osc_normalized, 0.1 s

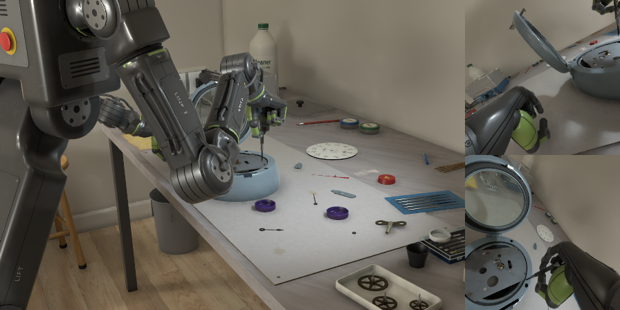R 444 -220 138, 9 0 -100, 99 11 9, 0, tips 18 36 106, 21 53 108, 6 45 63, -10 43 56, -22 42 51. L 449 78 26, 22 -29 -93, -91 29 -31, 3, tips 17 -34 107, 18 -60 107, 6 -43 74, -10 -40 66, -21 -39 59. Base. Camera -620 -997 554, 73 60 -33, 62 -78 -4

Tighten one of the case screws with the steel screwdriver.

[0.022, 0.016, -0.003, 0.001, 0.002, 0.205, 1.00, 0.000, 0.010, -0.003, 0.000, -0.007, -0.003, 0.000, 0.000, 0.000, 0.000, 0.000, 0.000, 0.000, 0.000, 0.000, 0.000, 0.000, 0.000, 0.000, 0.000, 0.000, 0.94, 0.000, 0.000, 0.000, 0.000, 0.000, 0.000, 0.000, 0.000, 0.000, 0.000, 0.000, 0.000, 0.000, 0.000, 0.000, 0.000, 0.000, 0.000]
